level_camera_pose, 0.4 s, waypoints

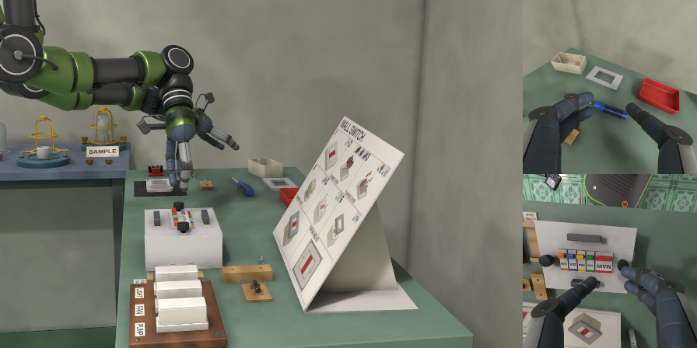R -159 328 1379, 1 100 -1, -33 1 94, 34, tips 0 -26 145, 12 24 146, -12 27 147. L -84 327 1806, 68 57 45, 55 0 -83, 44, tips 0 31 145, 12 -31 146, -12 -30 146. Base. Camera 468, 0 22 98, 100 -2 0
R460582595501600499467501594034t500500500i500500500m500500500 L479582701568557545555500417044t500500500i500500500m500500500 B500500500

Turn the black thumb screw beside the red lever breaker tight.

R468577568501600499467501594045t500494501i500506500m500504500 Li500499500
